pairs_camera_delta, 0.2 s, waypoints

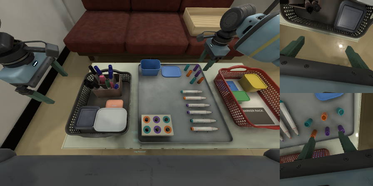R 347 -159 509, 2 52 86, 0 -86 52, 62. L -302 -25 339, 0 50 87, 1 87 -50, 110. Base. Head 0 60. Camera 466, 0 -50 -87

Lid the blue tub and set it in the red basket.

R: position x=-55 y=-11 z=+10 rotation rx=+0.1 ry=+0.0 rz=+0.1 | L: position x=+0 y=+0 z=+0 | base forward=+0 left=+0 turn_left=+0.0 | head pan=-0.1 tilt=+0.0
